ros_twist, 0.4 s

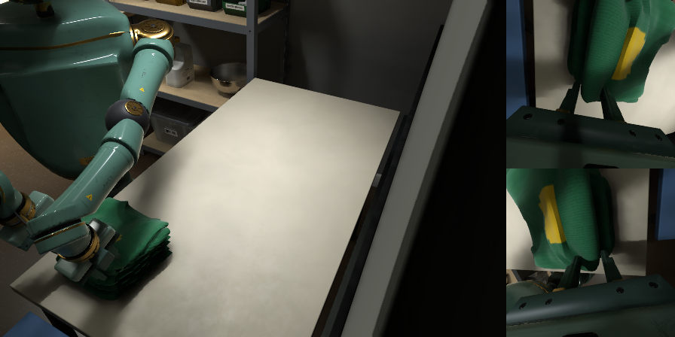R 439 -71 114, -13 32 -94, 67 -67 -32, 38. L 546 25 115, -30 16 -94, -61 72 32, 38. Base. Camera 1088 148 763, -72 27 -63, 35 94 1

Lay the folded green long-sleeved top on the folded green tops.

right_twist: {linear: {x: 0.014, y: -0.015, z: 0.010}, angular: {x: -0.10, y: -0.11, z: -0.02}}
right_gripper: {position: 0.042}
left_twist: {linear: {x: 0.013, y: -0.015, z: 0.008}, angular: {x: -0.11, y: -0.10, z: 0.02}}
left_gripper: {position: 0.042}
cmd_vel: {linear: {x: 0.000, y: 0.000}, angular: {z: 0.000}}
